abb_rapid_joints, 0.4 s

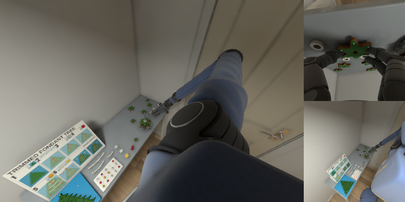R joints 41 94 -97 105 -1 -10 9, 496 -732 21, 54 3 -84, 12 99 11, 62, tips 0 -42 169, 15 42 171, -15 42 171. Torso joints 895. Base. Head -55 43. Camera 100 -80 896, 42 -60 -68, -82 -57 0
MoveAbsJ [41.0,93.9,-97.4,105.0,-0.6,-9.7,8.8], vmax, fine, tool0;
g_MoveTo 61.7;
Set_thumb [0.0,-42.2,168.9];
Set_index [15.2,41.9,171.0];
Set_middle [-15.2,42.0,170.8];
Set_torso [894.9];
Set_base [0.0,0.0,0.0];
Set_head [-55.3,42.6];

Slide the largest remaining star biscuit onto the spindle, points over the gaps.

MoveAbsJ [40.9,93.2,-97.3,104.2,-0.4,-9.5,8.9], vmax, fine, tool0;
g_MoveTo 51.0;
Set_thumb [0.0,-39.5,163.7];
Set_index [15.2,37.1,164.2];
Set_middle [-15.2,32.7,159.9];
